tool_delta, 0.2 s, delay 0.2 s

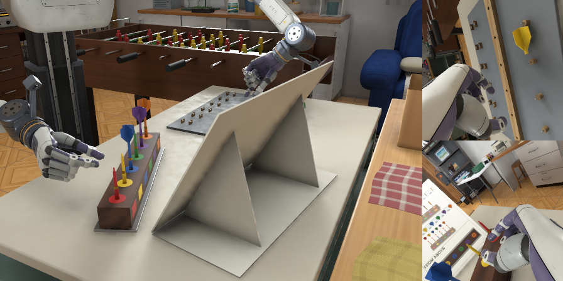R -230 343 706, 96 28 -3, -4 0 -100, 7, tips 15 31 124, 15 63 126, 7 43 74, -10 40 66, -22 39 59. L 124 361 1207, -58 71 -40, 31 -26 -91, 28, tips 16 -17 124, 15 -76 125, 7 -43 74, -10 -40 66, -21 -40 59. Base. Camera 448, 0 40 92, 100 0 0

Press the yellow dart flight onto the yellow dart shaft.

R500500500500500500501t500500500i500500500m500500500r500500500l500500500 L528472477476504481500t500501501i500500500m500500499r500500500l500500500 B500500500
